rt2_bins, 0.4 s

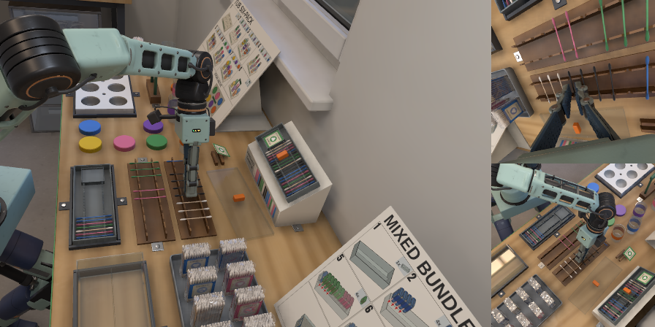R 483 111 37, 10 -32 -94, -26 91 -34, 11. Camera 480 -592 701, 13 77 -63, 98 -2 18

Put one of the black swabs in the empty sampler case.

0 129 127 124 128 128 128 235
